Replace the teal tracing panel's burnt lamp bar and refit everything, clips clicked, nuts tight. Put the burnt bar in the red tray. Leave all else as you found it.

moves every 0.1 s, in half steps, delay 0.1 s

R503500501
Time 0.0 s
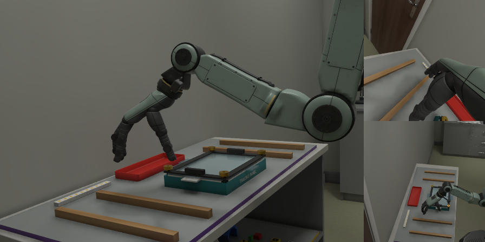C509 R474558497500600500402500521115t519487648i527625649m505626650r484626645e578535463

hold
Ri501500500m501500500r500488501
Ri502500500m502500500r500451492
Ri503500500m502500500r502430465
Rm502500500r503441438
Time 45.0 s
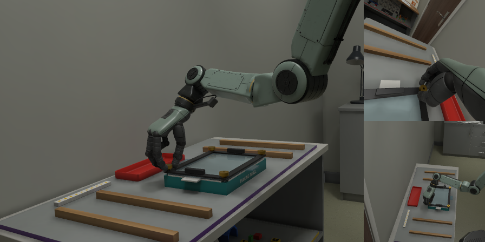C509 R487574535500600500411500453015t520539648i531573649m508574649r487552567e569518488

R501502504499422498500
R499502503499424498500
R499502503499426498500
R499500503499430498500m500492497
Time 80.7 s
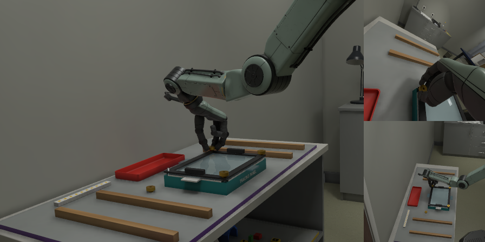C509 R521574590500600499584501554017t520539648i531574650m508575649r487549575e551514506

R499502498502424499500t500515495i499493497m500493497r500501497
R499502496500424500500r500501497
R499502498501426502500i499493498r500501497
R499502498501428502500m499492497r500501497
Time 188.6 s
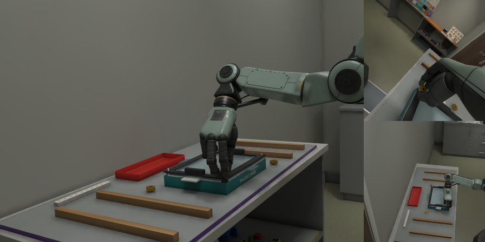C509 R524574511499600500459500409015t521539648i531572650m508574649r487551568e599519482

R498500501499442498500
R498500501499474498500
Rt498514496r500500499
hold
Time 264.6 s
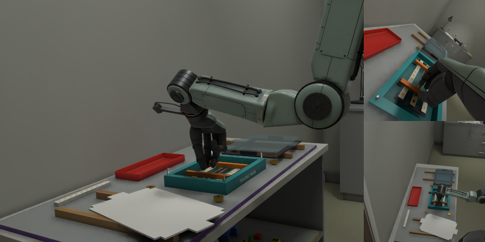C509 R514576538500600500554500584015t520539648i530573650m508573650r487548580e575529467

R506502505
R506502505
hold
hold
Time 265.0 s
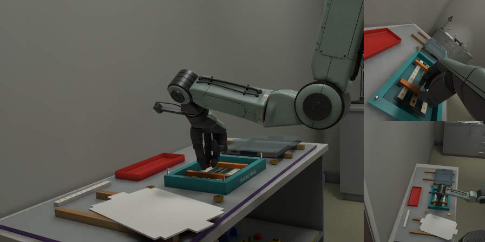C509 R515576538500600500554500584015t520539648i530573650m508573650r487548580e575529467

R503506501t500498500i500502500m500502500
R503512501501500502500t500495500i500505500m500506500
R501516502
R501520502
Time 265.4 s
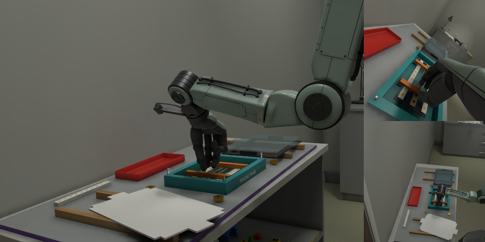C509 R515577538500600500554500584019t519537648i530575650m508576650r487548580e576529467

R501524502
R503526501
R503516501
hold
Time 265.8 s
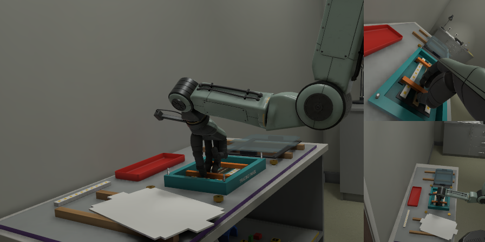C509 R514581538500600500554500584026t519534648i530578650m508579650r487548580e576529467

hold
hold
hold
Rt500503500i500497500m500496500
Rt500505500i500496500m500494500
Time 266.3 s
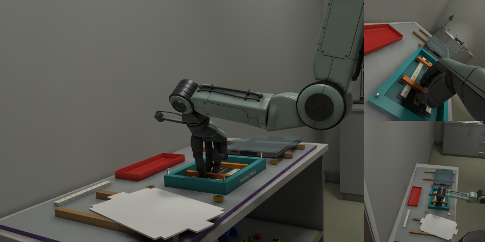C509 R514582538500600500554500584026t519534648i530578650m508579650r487548580e576530467

Ri500496500
Rt500504500i500495500m500494500
Rt500503500i500495500m500494500
Rt500503500i500495500m500494500
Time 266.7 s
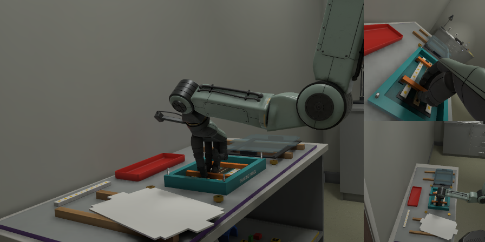C509 R514582538500600500554500584015t520539648i530573650m508573650r487548580e576530467

Rt500498500i500495500m500499499
Rt500503499i500498499m499497498
Rt501513496i499495498m499493497r500500497
Rt502524492i498492496m499489495r500500496
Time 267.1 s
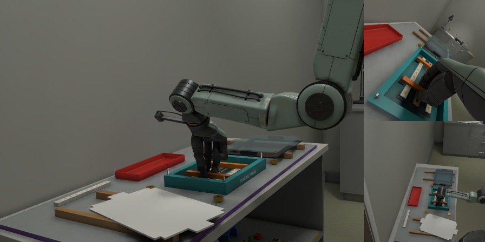C509 R515582539500600500554500584012t519538649i531569650m508570650r487548580e576529467

Rt503525491i498490496m499488495
Ri498489496r500500496
hold
Rr500500497
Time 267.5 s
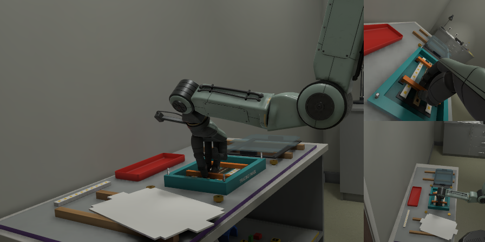C509 R515582539500600500554500584008t519542648i530569649m508569650r487548575e576529467

Rr500501497
hold
Rr500501497
R499504498
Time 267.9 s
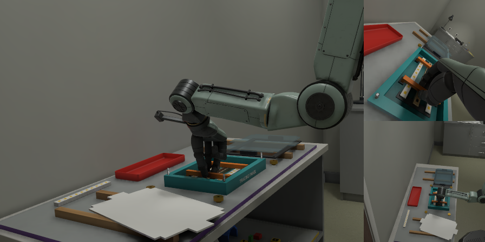C509 R515582539500600500554500584008t519542648i530569650m508569650r487549571e576529467

Rr499501497
R499504498
hold
Rt502523492r500502499
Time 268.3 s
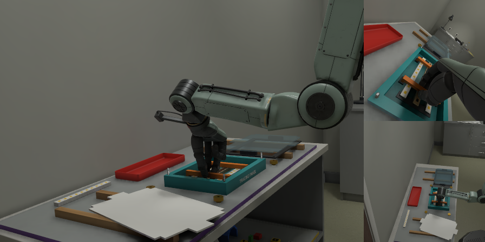C509 R514582538500600500554500584008t519542648i530569650m508569650r486550568e576529467

R499502498
R499496498
R499488498
R499482498
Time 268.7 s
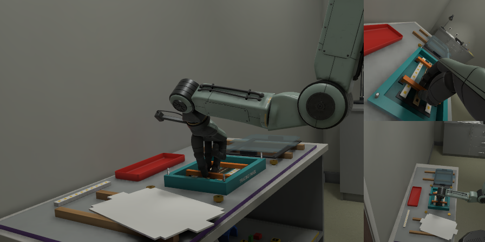C509 R515581538499600500554501584008t519542648i530569650m508569650r486552567e576529467

R497478499
R497474499
R497472499
R498482501
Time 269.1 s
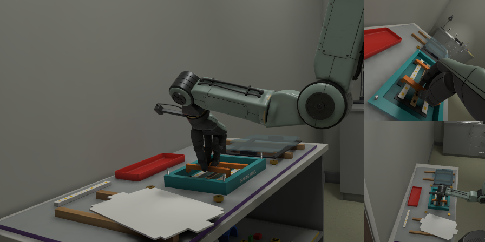C509 R515576538499600500554500584008t519542648i530569650m508569650r486552567e575529467

R500494500
hold
R500502500
R499502498
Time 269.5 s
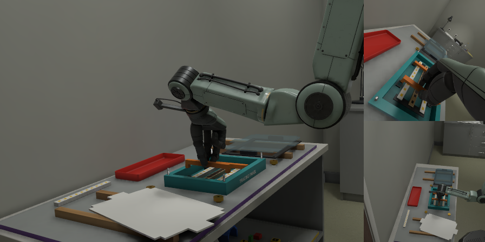C509 R514574538500600500554500584008t519542648i530569650m508569650r486552567e575529467

R492496488501498497500
R484490476503498495500
R473492460
R467500449
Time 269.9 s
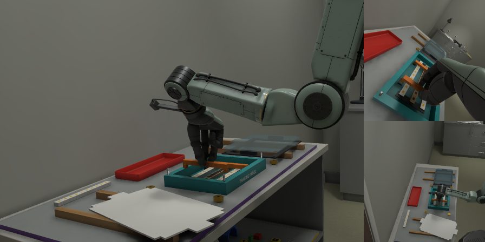C509 R512572535502600501554498584008t519542648i530569650m508569650r486552567e574529467

R470504451500500500500
R477508459
R486512477
R498514494
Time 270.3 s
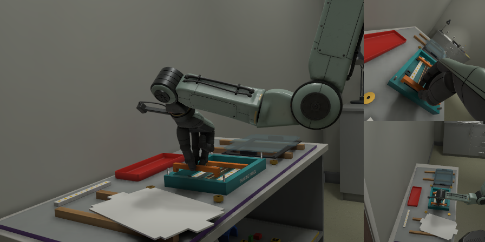C509 R505573524502600502554497584008t519542648i530569650m508569650r486552567e571529465

R506510505
hold
hold
R503502503
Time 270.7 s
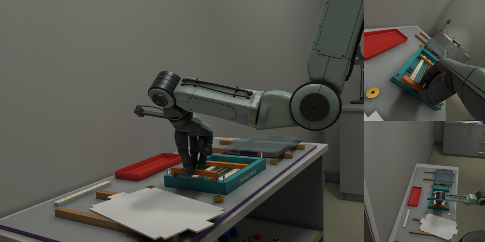C509 R504575523502600502554497584008t519542648i530569650m508569650r486552567e572529465

Rt501517495i499491497m500490496
Rt500506499i500497499m500497499
Rt500499500i500501500m500501500
hold
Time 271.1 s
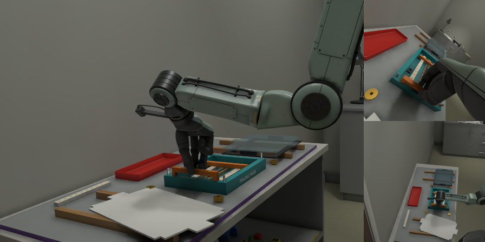C509 R505574524502600502554498584009t519541648i530569650m508569650r486552567e571529465

Ri500501500m500501500
Rt500500499i500501500m500501500
Rt500498500i500503500m500503500
Rt500493500i500507500m500509499r500498504
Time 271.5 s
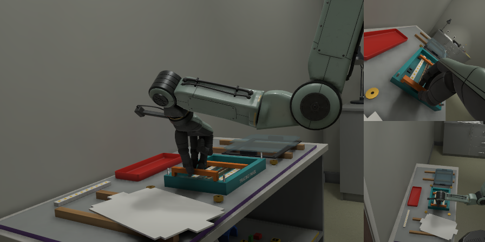C509 R504575523502600502554497584013t519540648i530571650m508571651r486552567e571529465

Rt500491500i500508500m500510499r500499506
Rt500495500m500506499r500499506
Rm500502500r500499507
hold
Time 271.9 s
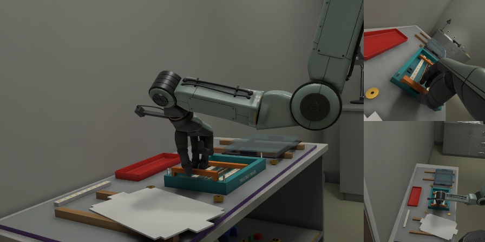C509 R504575523502600502553498584029t519532648i530579650m508581649r486551573e572529465

Ri501500500r500498505
Rm500499500
R503498501
R506480506
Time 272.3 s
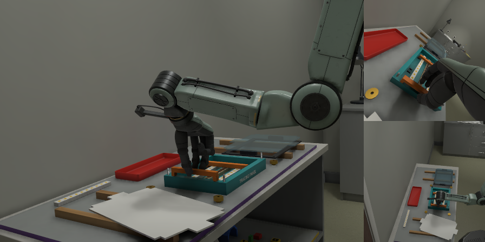C509 R504575523502600502554497584029t519532648i531580650m508581650r486549579e572529465

R511466515
R529474545
R549492575498500501500
R559502588
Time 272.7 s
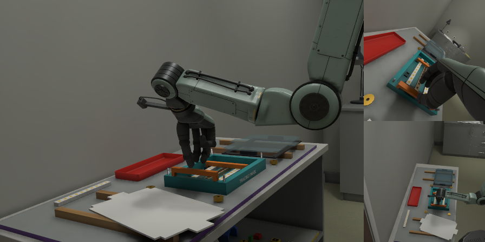C509 R507569528502600502553498584029t519532648i531580650m508580650r486548579e572529466

R560504590501500502500
R560504590501502502500
R559504588501502502500
R557506587501500502500
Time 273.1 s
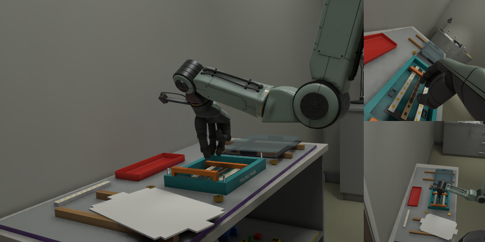C509 R520570547501600500554500584029t519532648i531580650m508580650r486548579e576529470

R553510582
R533526551
R512538519
R500528500
